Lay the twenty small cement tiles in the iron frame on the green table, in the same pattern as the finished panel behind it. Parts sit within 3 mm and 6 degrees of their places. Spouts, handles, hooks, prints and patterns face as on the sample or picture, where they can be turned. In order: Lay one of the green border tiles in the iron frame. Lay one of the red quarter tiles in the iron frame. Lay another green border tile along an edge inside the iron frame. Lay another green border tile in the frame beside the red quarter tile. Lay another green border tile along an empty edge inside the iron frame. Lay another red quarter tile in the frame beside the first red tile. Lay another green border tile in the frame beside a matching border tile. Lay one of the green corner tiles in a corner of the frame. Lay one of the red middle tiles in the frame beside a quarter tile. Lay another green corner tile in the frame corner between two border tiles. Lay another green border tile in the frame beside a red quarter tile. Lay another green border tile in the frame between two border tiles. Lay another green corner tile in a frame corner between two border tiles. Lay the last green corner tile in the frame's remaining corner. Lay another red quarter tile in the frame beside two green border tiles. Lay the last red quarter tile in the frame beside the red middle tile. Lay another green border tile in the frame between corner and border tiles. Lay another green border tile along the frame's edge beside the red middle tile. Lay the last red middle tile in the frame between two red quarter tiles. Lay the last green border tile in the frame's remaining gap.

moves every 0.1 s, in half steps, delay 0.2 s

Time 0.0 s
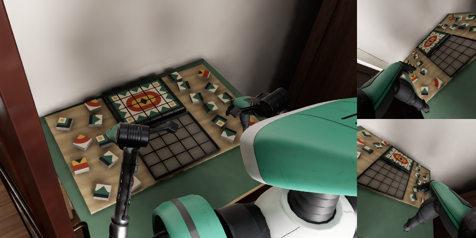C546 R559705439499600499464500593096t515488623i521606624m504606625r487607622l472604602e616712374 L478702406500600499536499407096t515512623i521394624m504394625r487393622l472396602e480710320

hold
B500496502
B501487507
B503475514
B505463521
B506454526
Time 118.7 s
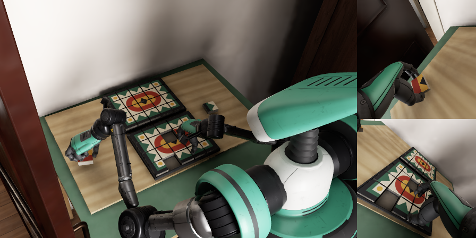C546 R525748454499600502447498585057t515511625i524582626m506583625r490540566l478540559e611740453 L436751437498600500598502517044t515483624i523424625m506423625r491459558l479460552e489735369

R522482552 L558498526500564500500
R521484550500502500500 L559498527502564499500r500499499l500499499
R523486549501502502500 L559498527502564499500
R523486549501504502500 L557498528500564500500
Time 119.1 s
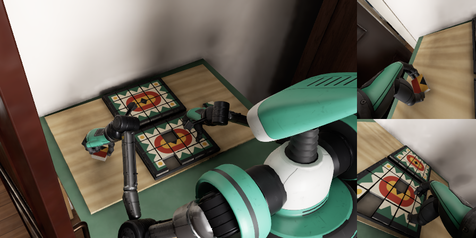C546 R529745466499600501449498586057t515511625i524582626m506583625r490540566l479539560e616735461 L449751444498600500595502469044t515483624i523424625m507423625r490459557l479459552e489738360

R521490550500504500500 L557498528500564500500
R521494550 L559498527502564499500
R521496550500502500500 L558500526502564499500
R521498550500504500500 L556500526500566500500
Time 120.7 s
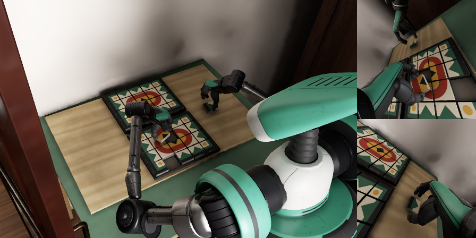C546 R547749510499600501457499590057t515511625i524582626m506583625r490540566l479539560e636730467 L500751468501600501435502424044t515483624i523424625m507423625r490458556l478458551e487732372

R509520522500502500500 L526504511500528500500
R505514511 L513504505500512500500
R503508501 L503502501502504499500
hold
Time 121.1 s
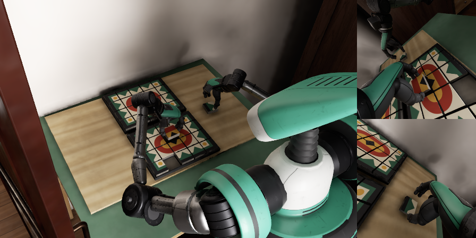C546 R550754517499600501458499591057t515511625i524582626m506583625r490540566l479539560e638731467 L508752472501600501416502445044t515483624i523424625m507423625r490458556l478458551e490729383

hold
R500498500
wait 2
R500510500 L497506499
R500520500 L496514500
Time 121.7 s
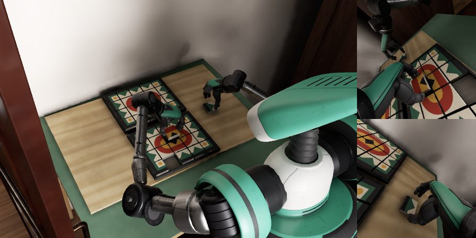C546 R550754517499600502458498591057t515511625i524582626m506583625r490540566l479539560e638731466 L508752472502600501416502446044t515483624i523424625m507423625r490458556l478458551e490729383

R500524500 L497518499
R500524500 L500516500
R500518500 L500512500
R500510500 L500506500
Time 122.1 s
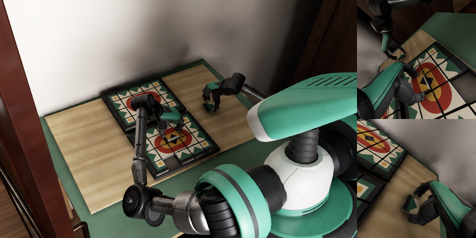C546 R550759517499600502458498591057t515511625i524582626m506583625r490540566l479539560e639732466 L507755472502600501416502446044t515483624i523424625m507423625r490458556l478458551e490730383

R500504500
hold
hold
hold
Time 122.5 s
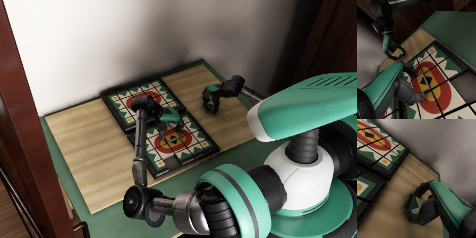C546 R550761517499600502458498591057t515511625i524582626m506583625r490540566l479539560e639733465 L507757472502600501416502446044t515483624i523424625m507423625r490458556l478458551e491730382

hold
Rt500505500i500495500m500495500 L500500500t501489499i500505500m499505499
Lt501500500i500501500m500501500
Ri500495500m500495500 Lt500501500i500499500m500499500
Rt500504500i500495500m500495500 Lt500502500i500499500m500498500
Rt500499500i500495500m500495500 Lt500502500i500498500m500498500
Rt500503500i500499500m500499500 Lt500503500i500497500m500497500
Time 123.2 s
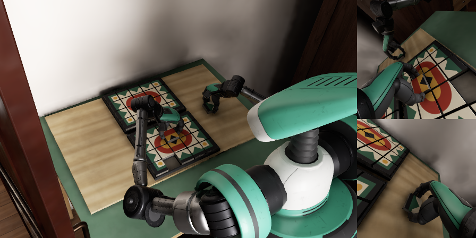C546 R550761517499600502458498591050t515514625i524578626m506578625r490540566l479539560e639733465 L507757472502600501416502446046t516484624i524423625m506423625r490458556l478458551e491730382

Rt501512498i499496499m500496498r500500498l500501498 Lt499505500i500496500m500496500r500501504l500500502
Rt501521497i499494499m500494498r500500497l500500497 Lt499505500l500501503
Rt502522496i499491498m500491497l501500497 Lt499505500r500503505l501503504
Rt501521496i499489498m500489497r500500497l501500497 Lr500501505l501502505
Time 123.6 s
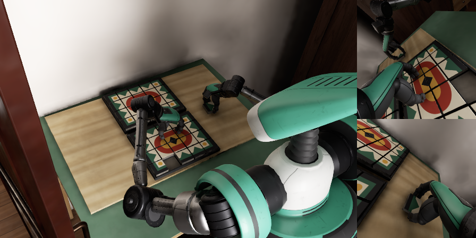C546 R550761517499600502458498591048t515513625i524576626m506576626r490540566l479539560e639733465 L507757472502600501416502446051t516486624i524420625m506420625r490458556l478458551e491730382

R499492498i499488498r500500497 L500496500r500500504l500500503
R499480498l500500498 L500488500r500499503l500500503
R499468498r500500497l500500498 L499480498t500499500r500500502
R498460496500498500500 L497474497500498500500t500498500r500500502l501501502
